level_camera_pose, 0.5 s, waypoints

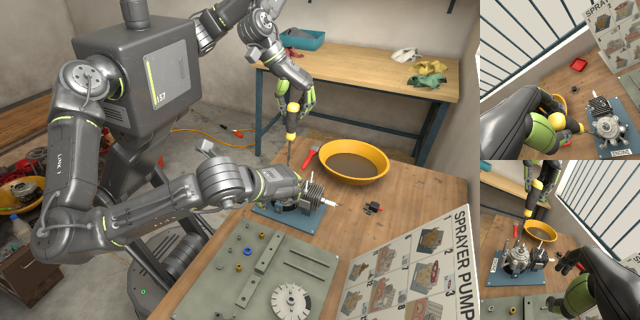R 69 463 483, 14 94 30, 83 -27 49, 46, tips 15 16 124, 23 77 125, 6 77 125, -10 40 66, -21 39 59. L 127 372 696, 0 100 2, -96 -1 27, 22, tips 16 -28 124, 20 -65 125, 3 -65 126, -12 -58 122, -28 -60 109. Base. Camera 1476, -1 60 80, 100 2 0
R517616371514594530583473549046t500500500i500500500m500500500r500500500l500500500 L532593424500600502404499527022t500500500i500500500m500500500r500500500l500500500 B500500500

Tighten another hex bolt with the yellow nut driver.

Ri499500500l500500499 L531593424500600501465499594007t503461482i500525490m502514495r500499500
